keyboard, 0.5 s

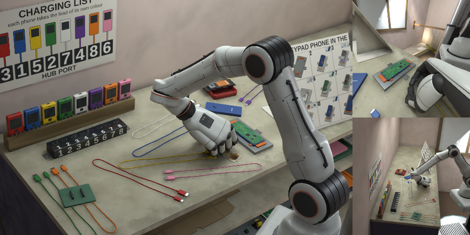R 236 1140 1524, 25 88 40, 87 -2 -50, 0, tips 25 55 155, 27 75 157, 9 62 102, -14 57 90, -30 56 81. Camera 1139, 5 57 82, 100 -8 0

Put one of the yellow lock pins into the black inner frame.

> r5 w1 middle 0 0 -3 ring 0 0 -2 little -1 1 -2
